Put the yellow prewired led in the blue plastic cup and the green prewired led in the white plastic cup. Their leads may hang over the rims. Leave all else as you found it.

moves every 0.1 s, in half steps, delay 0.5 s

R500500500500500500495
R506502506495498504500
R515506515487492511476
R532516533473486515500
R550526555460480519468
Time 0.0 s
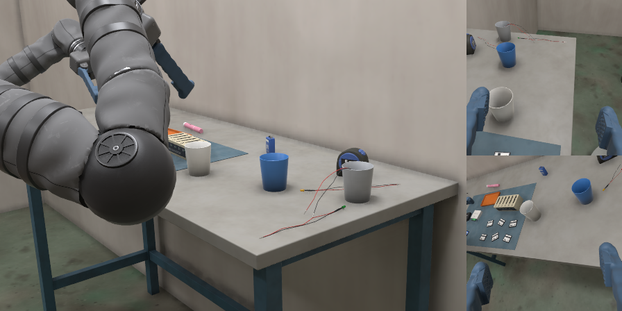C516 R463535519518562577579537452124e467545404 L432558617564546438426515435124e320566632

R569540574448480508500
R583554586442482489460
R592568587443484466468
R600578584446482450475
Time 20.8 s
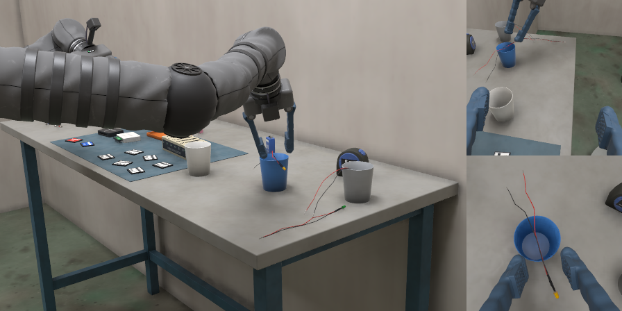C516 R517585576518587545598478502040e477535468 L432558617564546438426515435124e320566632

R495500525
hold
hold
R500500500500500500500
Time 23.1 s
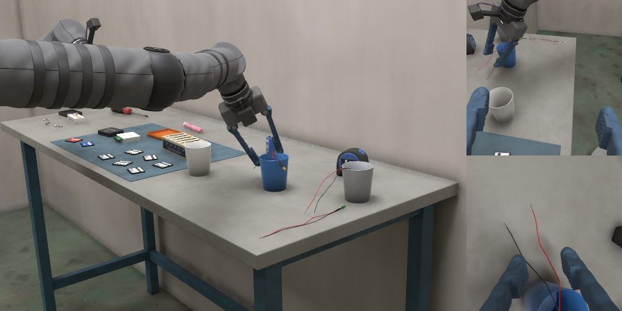C516 R515596596537587532591459503040e464534496 L432558617564546438426515435124e320566632

hold
hold
hold
hold
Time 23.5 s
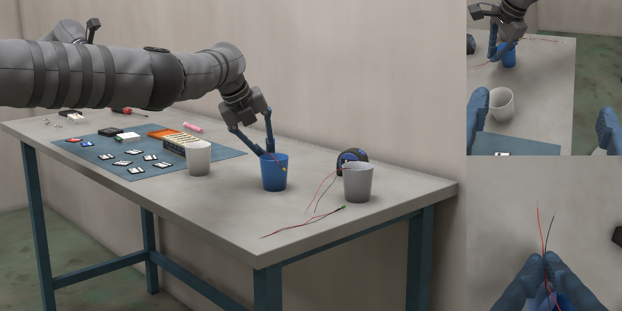C516 R515596596537587532591459503000e464534496 L432558617564546438426515435124e320566632

hold
hold
hold
hold
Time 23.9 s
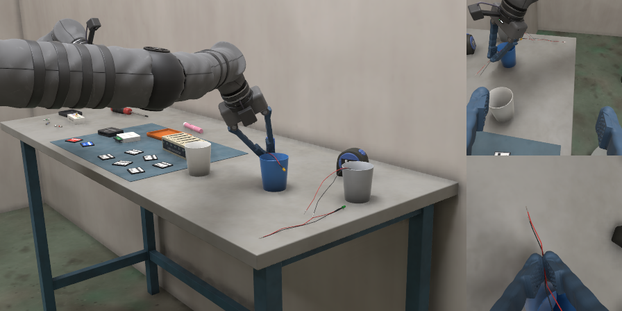C516 R515596596537587532591459503000e464534496 L432558617564546438426515435124e320566632

R500488500503500499500
R502474501507500499500
R502450501513500501500
R501432503518500501500e527490460
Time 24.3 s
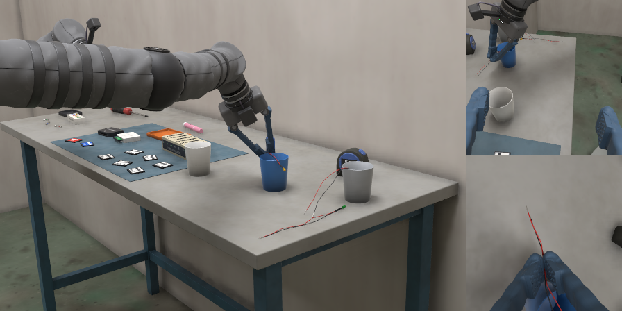C516 R515596596537587532591459503000e464534496 L432558617564546438426515435124e320566632

R502422505524500502500
R504422505527500501500
R509424505531500501500
R510426508536500501500
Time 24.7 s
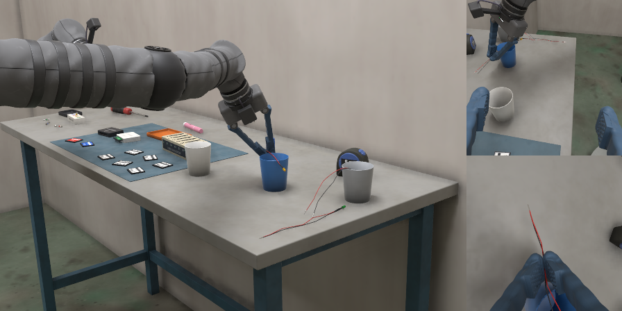C516 R515593596538586535591459502000e467533493 L432558617564546438426515435124e320566632

R509430512540500502500
R510434515540500502500
R507442520540500502500
R505454523538500501500
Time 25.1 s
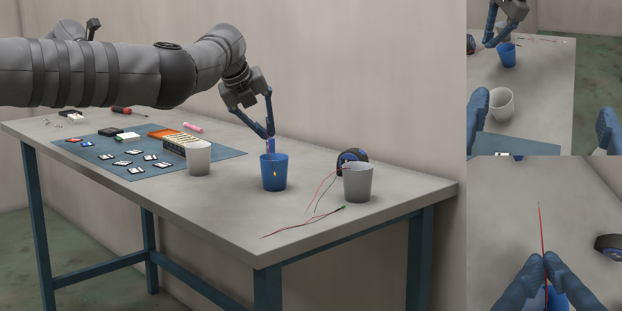C516 R516580597538580547591460496000e472531484 L432558617564546438426515435124e320566632

R503466524534498500500
R501476519527498501500
R500486512516500500500
hold
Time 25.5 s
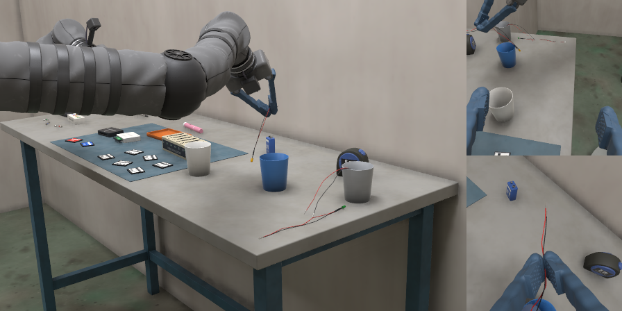C516 R517567599537567565592463486000e474536476 L432558617564546438426515435124e320566632

hold
hold
hold
hold
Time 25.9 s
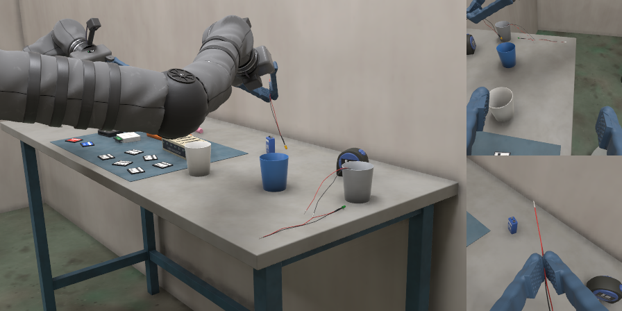C516 R518561603536554576592467480000e474542473 L432558617564546438426515435124e320566632

hold
hold
hold
hold
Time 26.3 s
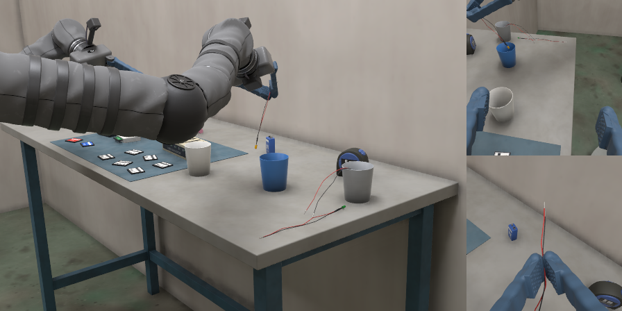C516 R518560603536552577592467479000e474542473 L432558617564546438426515435124e320566632

hold
hold
hold
hold
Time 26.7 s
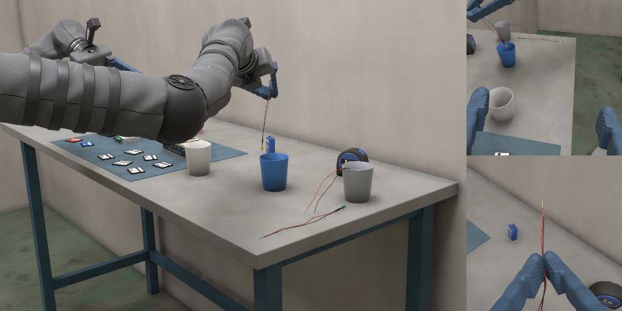C516 R518560603536552577592467479000e474542473 L432558617564546438426515435124e320566632

hold
hold
hold
hold
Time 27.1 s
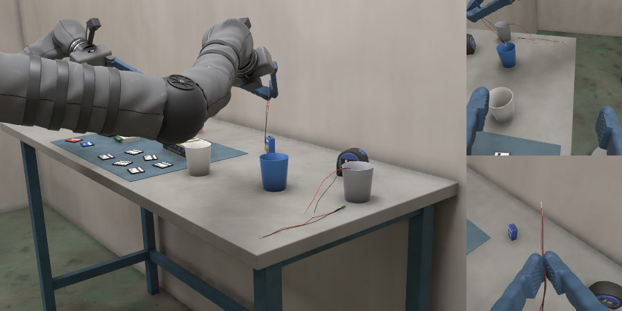C516 R518560603536552577592467479000e474542473 L432558617564546438426515435124e320566632

hold
R506510501497500501500
R511524504493500501500
R517542502488500500500
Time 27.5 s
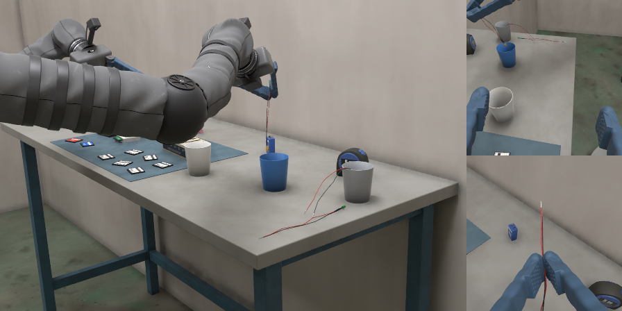C516 R518560603536552577592467479000e474542473 L432558617564546438426515435124e320566632

R518554501487500499500
R511560492
R506562485
R502558480
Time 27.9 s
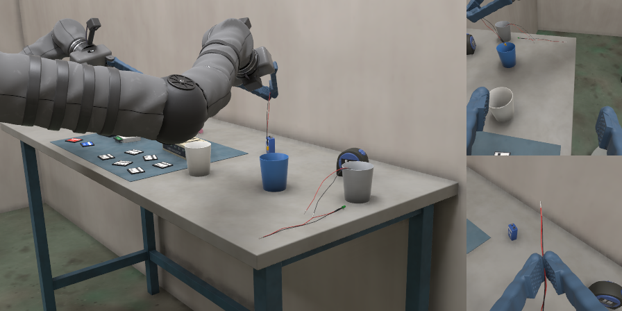C516 R518561603536553577592467479000e473542474 L432558617564546438426515435124e320566632

R499552481
R496544486
R497536489
R499530490
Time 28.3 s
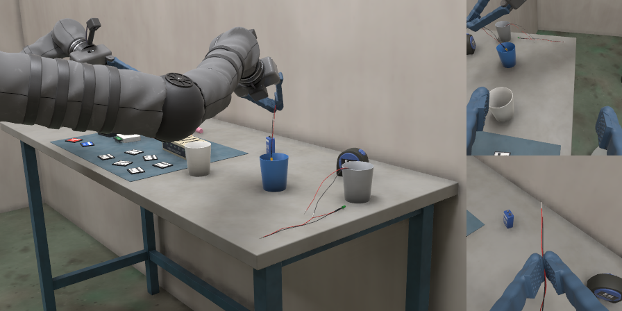C516 R521571603536558573592465482000e472544476 L432558617564546438426515435124e320566632

R499526493
hold
hold
R500502500
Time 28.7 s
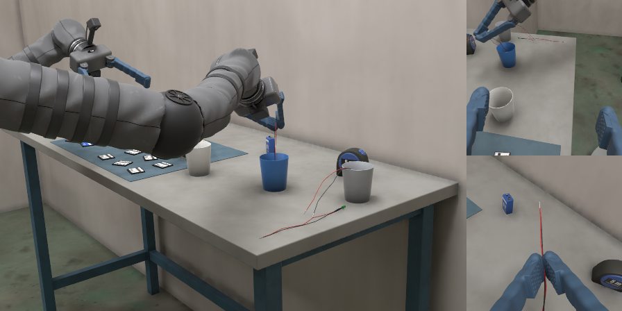C516 R521580600536558573592465482000e472549472 L432558617564546438426515435124e320566632

hold
hold
hold
hold
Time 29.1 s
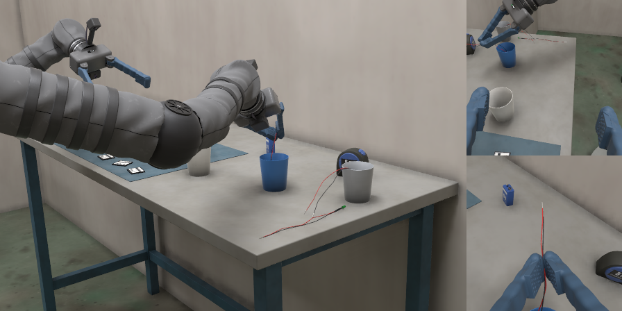C516 R521584599537558573592465482000e471551472 L432558617564546438426515435124e320566632

R500498500500500500540
R500498500500500500540
R500500500500500500540
R500500500500500500540
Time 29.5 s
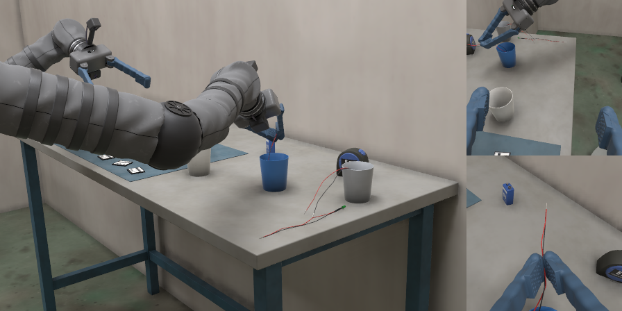C516 R521584599537558573592465481000e471551471 L432558617564546438426515435124e320566632

R500500500500500500528
R500500500
R499498497
R496494491497500501500
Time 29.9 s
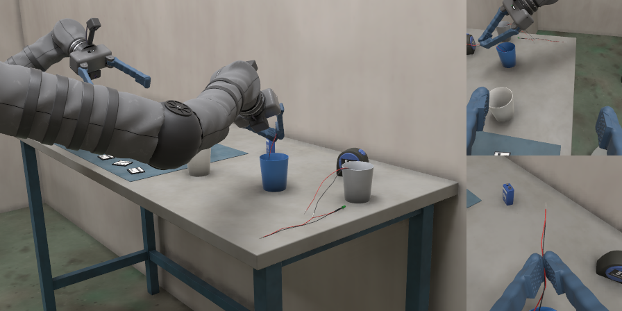C516 R521584599537558573592465481016e471551472 L432558617564546438426515435124e320566632

R492486482496500500500
R487472470494500499500
R482462458491500500500
R479452447489500499500
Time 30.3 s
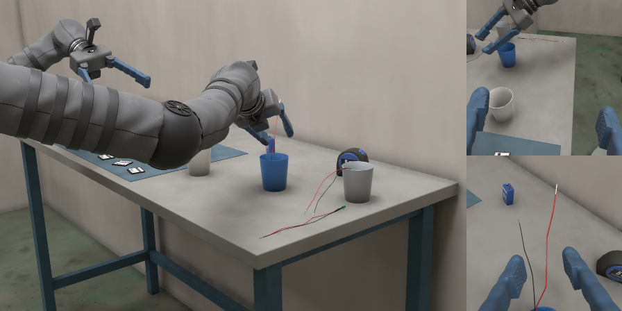C516 R521584598537558573592465482044e471551471 L432558617564546438426515435124e320566632

R477448442488500500500
R478450440488500500500
R482452445488498500500
R486462458490498501500
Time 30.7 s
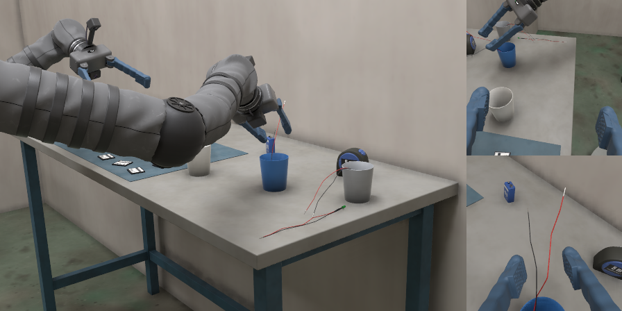C516 R519580594537560571592464483044e474548467 L432558617564546438426515435124e320566632

R491472470
R495486484
R498494492497500501500
hold
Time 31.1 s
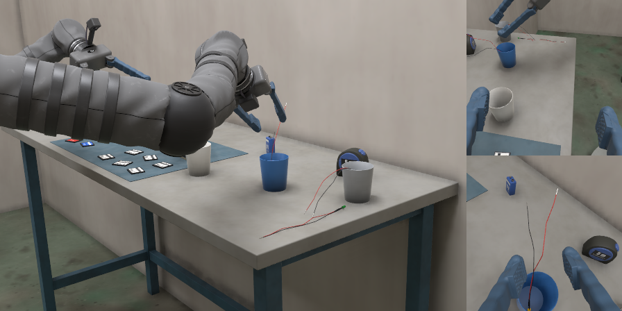C516 R515571583538564567591462485044e478541458 L432558617564546438426515435124e320566632

hold
hold
hold
hold
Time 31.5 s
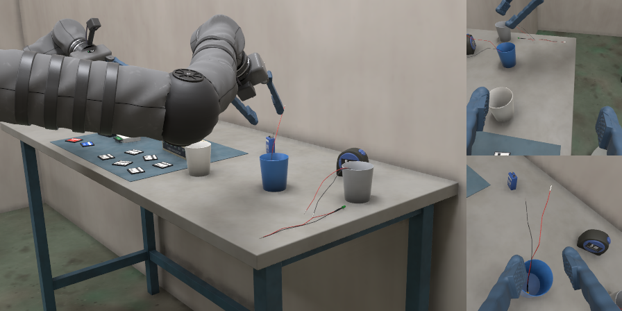C516 R514567579537566565592463486044e479538455 L432558617564546438426515435124e320566632

hold
hold
R501504489497496496500
R505510475494492494497e501506478
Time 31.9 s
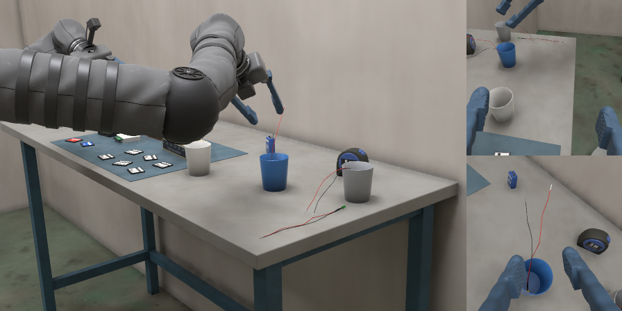C516 R514567579537567565592463487044e479537455 L432558617564546438426515435124e320566632

R509516450488484489500
R512524432483476486496
R516530413477470480500
R518536400473466478497
R518540393472464476500
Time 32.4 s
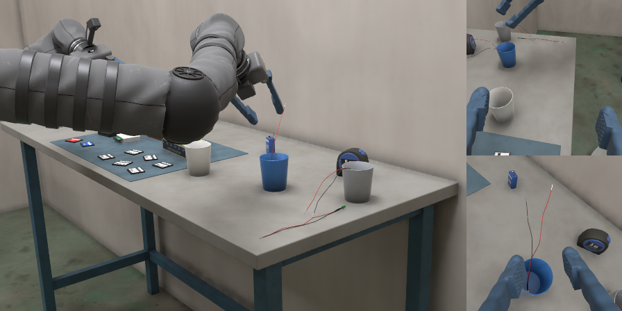C516 R514567578537567565591461488044e479537453 L432558617564546438426515435124e320566632

R518546392472462476500
R518548393472462476500
R519550394471462477496
R518552396471462477500
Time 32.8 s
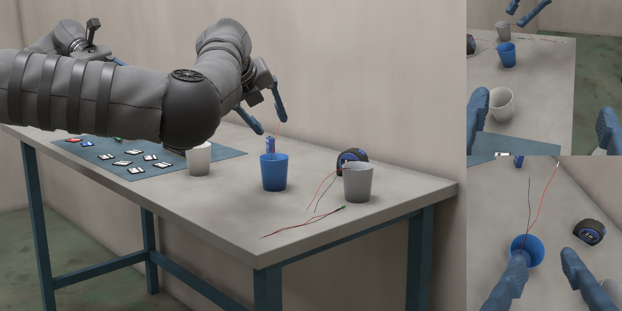C516 R516572565534571562587452507037e480536441 L432558617564546438426515435124e320566632

R517554398471464477500
R516550408473466478500
R514544421477470480497
R512534440483478486500
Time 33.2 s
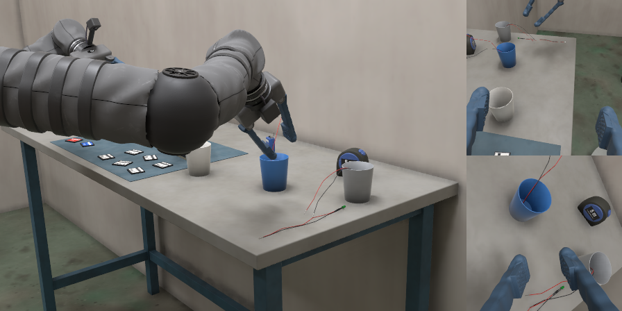C516 R519580546532575557574442535033e478533426 L432558617564546438426515434124e320566632

R507524458487486491500
R503514479493492496500
hold
hold
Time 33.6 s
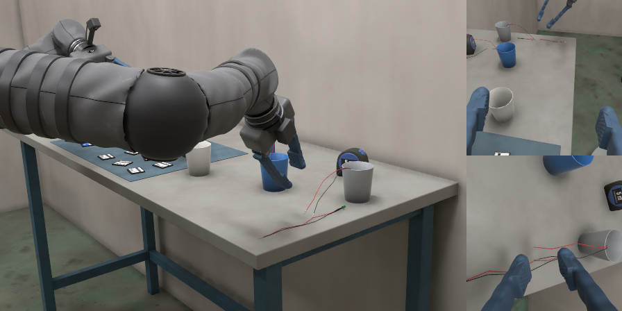C516 R522589528531580551555441560030e475532415 L432558617564546438426515434124e320566632

hold
R500500500
R502502501500500500492
R507510508
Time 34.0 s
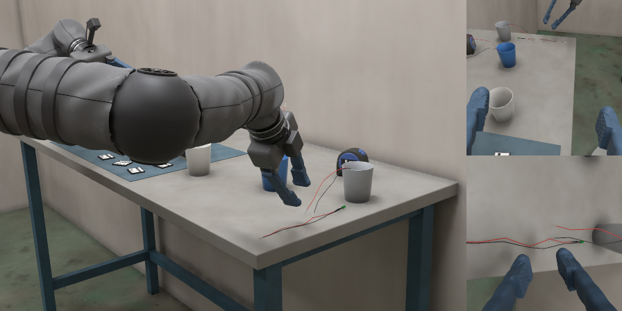C516 R524593521531582548545442568030e474531411 L432558617564546438426515435124e320566632

R514522519500500500478
R523540533
R530552541501500498470
R527554538
R520548527
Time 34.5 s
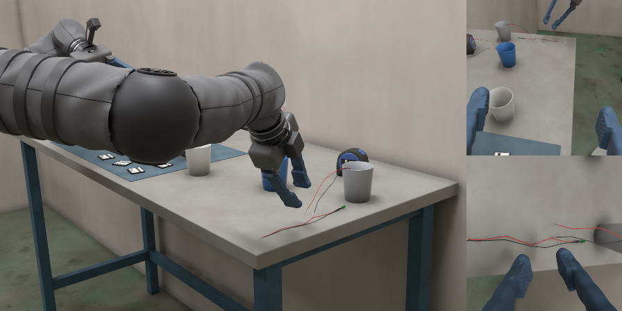C516 R524594521531582548545443568030e474532412 L432558617564546438426515435124e320566632

R511538513
R504530505
R500522500
R498516499
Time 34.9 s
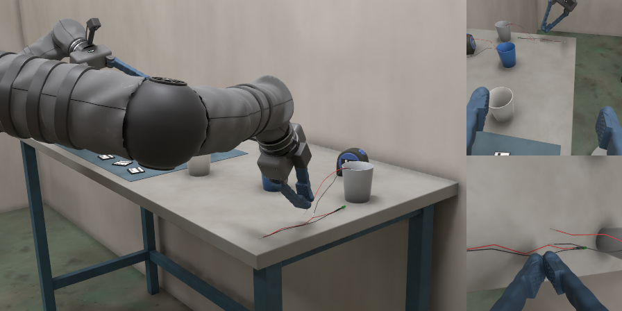C516 R529602528531582548545443568000e476536420 L432558617564546438426515435124e320566632

R494510494
R488506489
R479504484
R475504479
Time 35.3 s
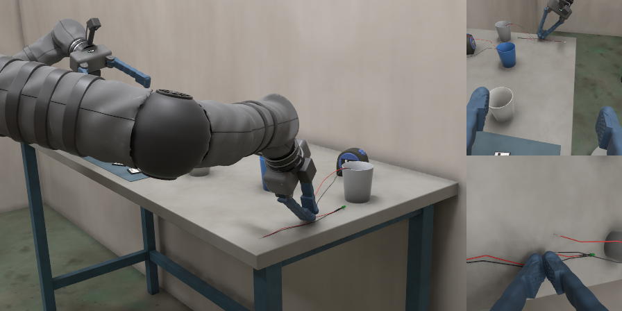C516 R530608529532582548545442568000e476540423 L432558617564546438426515435124e320566632

R464504471
R453504461
R445504454499500502500
R444504453
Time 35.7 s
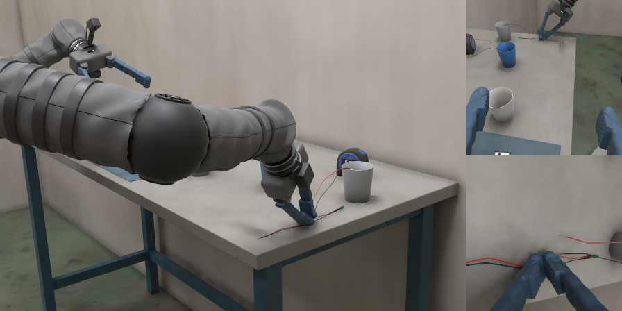C516 R528609528532581549545442568000e475540421 L432558617564546438426515435124e320566632

R444504453
R444504453
R444504453
R444504456
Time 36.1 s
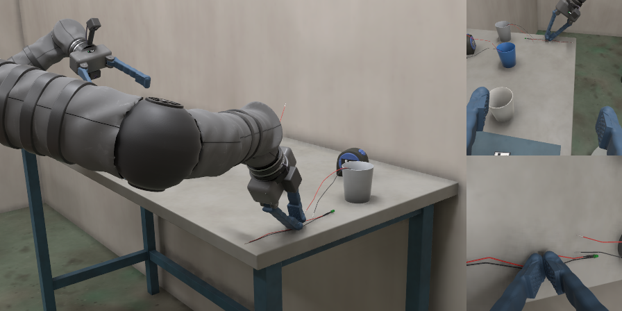C516 R521609522532581548545442568000e473540413 L432558617564546438426515435124e320566632

R452504462
R464502471
R473498478
R482492483
